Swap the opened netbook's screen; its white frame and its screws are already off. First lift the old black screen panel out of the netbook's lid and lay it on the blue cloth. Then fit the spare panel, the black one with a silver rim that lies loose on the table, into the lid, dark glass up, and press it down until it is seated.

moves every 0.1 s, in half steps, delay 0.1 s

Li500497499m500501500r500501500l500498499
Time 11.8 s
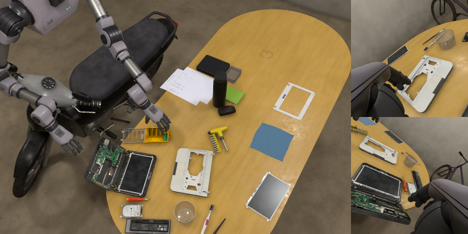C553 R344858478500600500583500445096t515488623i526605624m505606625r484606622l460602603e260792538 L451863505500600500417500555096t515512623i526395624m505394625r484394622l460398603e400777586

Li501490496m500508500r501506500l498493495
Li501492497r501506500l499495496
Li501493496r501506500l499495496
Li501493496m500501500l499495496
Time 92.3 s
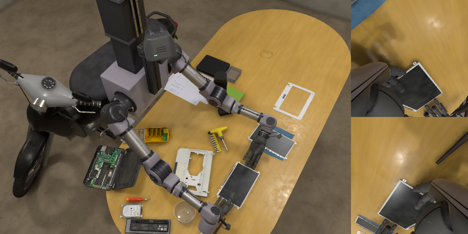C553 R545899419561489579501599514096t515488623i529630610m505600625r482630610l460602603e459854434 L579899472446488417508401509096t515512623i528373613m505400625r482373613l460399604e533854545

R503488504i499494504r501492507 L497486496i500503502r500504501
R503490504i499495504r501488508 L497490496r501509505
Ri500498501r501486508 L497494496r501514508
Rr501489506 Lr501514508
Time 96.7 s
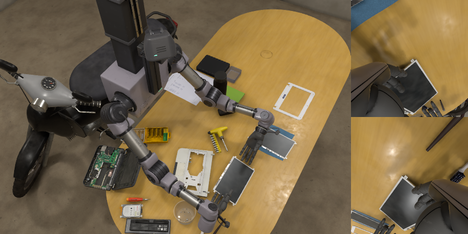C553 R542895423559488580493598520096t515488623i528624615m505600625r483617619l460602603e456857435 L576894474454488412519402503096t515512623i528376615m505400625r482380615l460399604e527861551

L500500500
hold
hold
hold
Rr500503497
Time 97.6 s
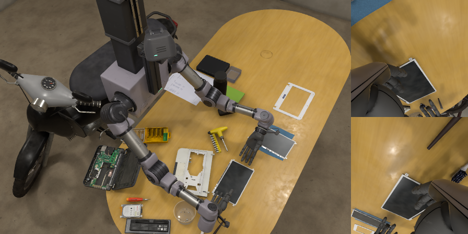C553 R542895423560487579493598521096t515488623i528624615m505600625r482623615l460602603e456857435 L576894474455487412520402504096t515512623i528376615m505400625r483380616l460399604e527862551

hold
Rr500501500
R500498500
hold
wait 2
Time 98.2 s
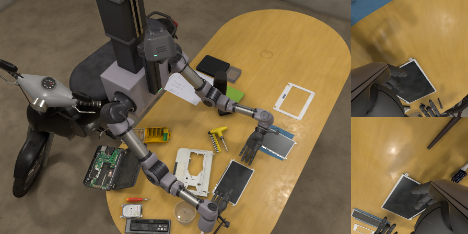C553 R542895423560487579493598521096t515488623i528624615m505600625r482625614l460602603e456857435 L576894474455487412520402504096t515512623i528376615m505400625r483380616l460399604e527862551

Li499512506m500486498r501509504
Lm500481496r501508504
Li499510505m500483496
Li499505502m500488497
Li500503502m500492499
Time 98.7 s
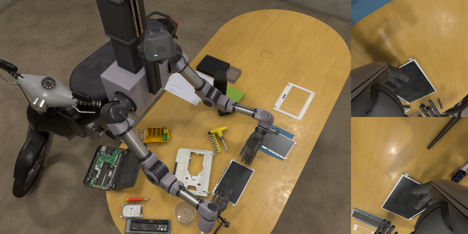C553 R542895423560487579493598521096t515488623i528624615m505600625r482625614l460602603e456857435 L576894474455487412520402504096t515512623i527388621m505382622r483388620l460399604e527862551

Lm500494499
Li500499500m500495499
hold
hold
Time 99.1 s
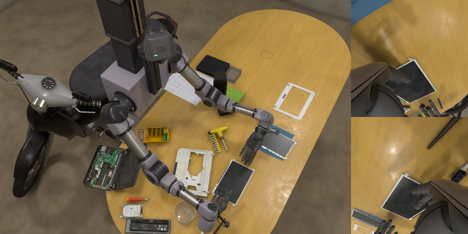C553 R542895423560487579493598521096t515488623i528624615m505600625r482625614l460602603e456857435 L576894474455487412520402504096t515512623i527389622m505372620r483388620l460399604e527862551

R498502499498498499500 L497500501499502497500
R496504500495498497500 L496502505500502496500
R493504501493498497500 L497504507501502494500
R490506502491496496500 L495506511500504491500
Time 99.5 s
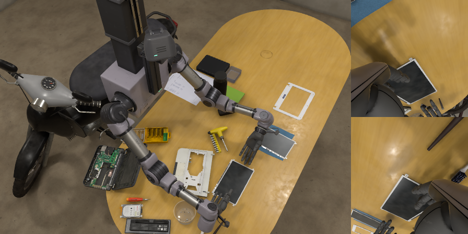C553 R541895423558489580495598518096t515488623i528624615m505600625r482625614l460602603e455858436 L575894475454489412517402504096t515512623i527389622m505372620r483388620l460399604e526862552

R491506500489496495500 L491508514500506487500
R489506499487496496500 L490508515499506484500
R487508500487494496500 L489510514499506484500
R488510503487494494500 L490510515499506484500
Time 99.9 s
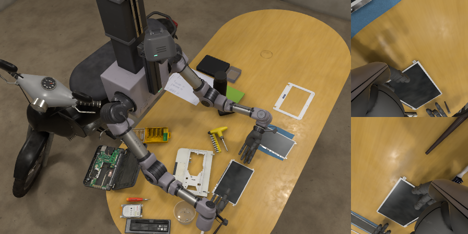C553 R538897423554495584498600507096t515488623i528624615m505600625r482625614l460602603e453861437 L573897478448494415505400504096t515512623i527389622m505372620r483388620l460399604e523865554

R495514502491498496500 L494514508501504489500
R499518502496500500500 L497518501
R502518501 L499518497
R502514501 L499514497
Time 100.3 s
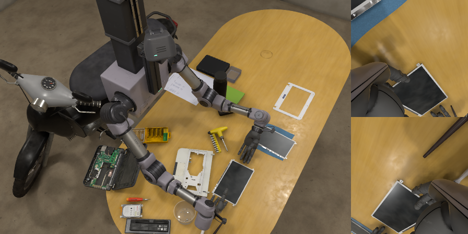C553 R538901423554497584499600504096t515488623i528624615m505600625r482625614l460602603e452862438 L572900479447496415502400503096t515512623i527389622m505372620r483388620l460399604e522866555

R502510501 L499512497
R501508503 L499508497m500499499
R502508505i500504497 L497506496m500495497
R503506508i501507495r500502498 L495506496m500491495
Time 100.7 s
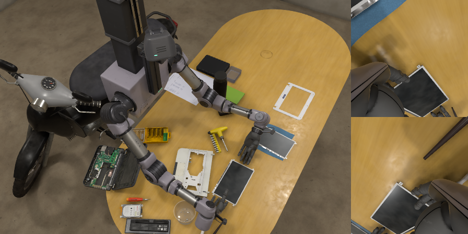C553 R539902423554497584499600504096t515488623i528620617m505600625r482623615l460602603e453861439 L572901478447497415502400503096t515512623i527389622m505376622r483388620l460399604e522866554

R503504508i501507495r500504497 L494506495m500487493
R501504507503500499500r499506496 L494504495497498501500m500485491
R501506507r499507495 L494506495496498503500m500483490
R500506509504500497500r499508495 L492508494495500502500m500483489
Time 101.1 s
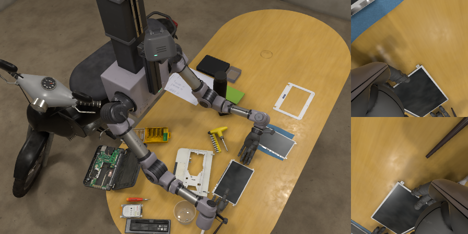C553 R539902424554497584499600504096t515488623i528621617m505600625r482623614l460602603e454861439 L572901477448497415502400503096t515512623i527389622m505374621r483388620l460399604e521866553

R500506509 L492508494495500502500m500483489
R498508508505500498500i501507495r499506497 L491508496494500504500
R498508508r500505498 Lm500483489
R497508510506500496500 L489510495494500504500
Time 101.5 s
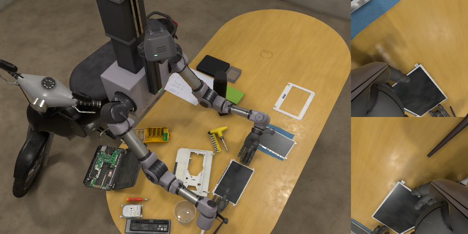C553 R540902424554496584499600505096t515488623i528621617m505600625r482624615l460602603e454861439 L572901477447496415503400503096t515512623i527389622m505373620r483388620l460399604e522866553

L489510495
hold
Rr499506496 Lm500485490
Lm500485491
Rr499507495 Lm500486491
R498508508507500495500r499507494 L490512497489500504500m500487492
R497508507512500493500i501507495 L493512501486500506500m500487493
